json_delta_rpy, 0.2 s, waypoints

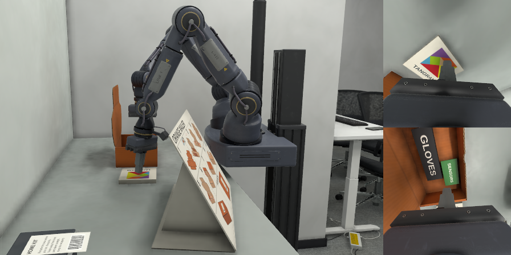R 439 5 125, 0 0 -100, -100 5 0, 0. L 440 239 47, 14 -2 -99, 62 78 7, 0. Base. Camera 341 1423 422, -7 -98 -19, -100 7 1

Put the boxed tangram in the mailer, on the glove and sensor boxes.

{"right": {"position": {"x": 6.6, "y": 61.6, "z": -7.7}, "rotation": {"roll": 0.0, "pitch": 0.1, "yaw": 3.0}}, "left": {"position": {"x": 0.5, "y": 18.8, "z": 2.2}, "rotation": {"roll": 1.4, "pitch": 3.2, "yaw": -20.5}}, "base": {"forward": 0.0, "left": 0.1, "turn_left": 0.0}}
